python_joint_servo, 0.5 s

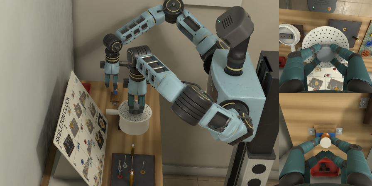R joints -53 137 37 92 -63 66 121, 512 -291 74, 0 0 -100, 1 100 0, 16, tips 18 -15 131, 19 17 130, -19 6 127, -19 -6 127. L joints 136 30 -112 104 -51 85 158, 406 84 246, 0 0 -100, -7 100 0, 19, tips 19 17 130, 19 -18 130, -19 -18 130, -19 18 130. Torso joints 672. Base. Camera 446 1311 1214, -3 -81 -59, -100 0 6
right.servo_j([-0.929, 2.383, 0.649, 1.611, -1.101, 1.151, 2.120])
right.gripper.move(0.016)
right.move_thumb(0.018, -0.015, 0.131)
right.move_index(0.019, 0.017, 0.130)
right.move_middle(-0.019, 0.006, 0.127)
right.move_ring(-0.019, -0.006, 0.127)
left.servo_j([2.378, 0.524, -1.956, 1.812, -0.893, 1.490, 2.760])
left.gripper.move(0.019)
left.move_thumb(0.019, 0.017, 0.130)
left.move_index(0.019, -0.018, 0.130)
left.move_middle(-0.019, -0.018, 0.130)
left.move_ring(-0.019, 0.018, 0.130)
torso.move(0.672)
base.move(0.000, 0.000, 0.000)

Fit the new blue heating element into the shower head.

right.servo_j([-0.777, 2.450, 0.712, 1.717, -1.010, 1.256, 2.254])
right.gripper.move(0.001)
right.move_thumb(0.018, -0.009, 0.129)
right.move_index(0.019, 0.008, 0.128)
right.move_middle(-0.019, 0.007, 0.127)
right.move_ring(-0.019, -0.007, 0.127)
left.gripper.move(0.004)
left.move_thumb(0.017, -0.007, 0.119)
left.move_index(0.021, 0.024, 0.099)
left.move_middle(-0.017, 0.025, 0.098)
left.move_ring(-0.017, -0.025, 0.096)
